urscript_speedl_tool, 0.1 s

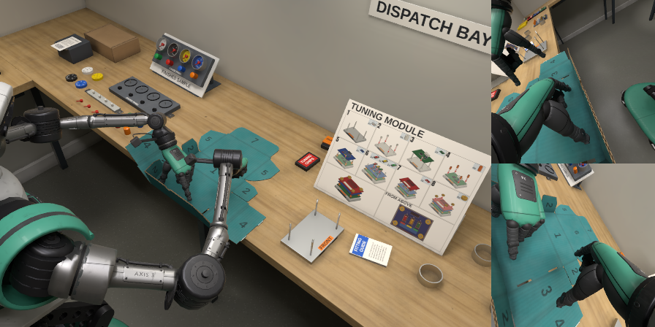R -54 926 910, 0 100 0, 8 0 100, 70, tips 15 -12 123, 15 102 125, 6 44 74, -10 40 66, -22 39 60. L -223 983 942, -13 98 -15, -79 -1 62, 71, tips 15 12 123, 15 -105 124, 6 -43 74, -10 -41 66, -22 -39 60. Base. Camera 1886, 0 68 73, 100 0 0

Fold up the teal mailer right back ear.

speedl(in_tool([0.000, 0.000, 0.000, 0.00, 0.00, 0.00]), a=5) # right
rq_move(69) # right
set_thumb([0.000, 0.000, 0.000]) # right
set_index([0.000, 0.000, 0.000]) # right
set_middle([0.000, 0.000, 0.000]) # right
set_ring([0.000, 0.000, 0.000]) # right
set_little([0.000, 0.000, 0.000]) # right
speedl(in_tool([-0.061, 0.033, -0.012, 0.13, -0.20, -1.28]), a=5) # left
rq_move(66) # left
set_thumb([0.000, 0.000, 0.000]) # left
set_index([0.000, 0.000, 0.000]) # left
set_middle([0.000, 0.000, 0.000]) # left
set_ring([0.000, 0.000, 0.000]) # left
set_little([0.000, 0.000, 0.000]) # left
set_base([0.000, 0.000, 0.00])
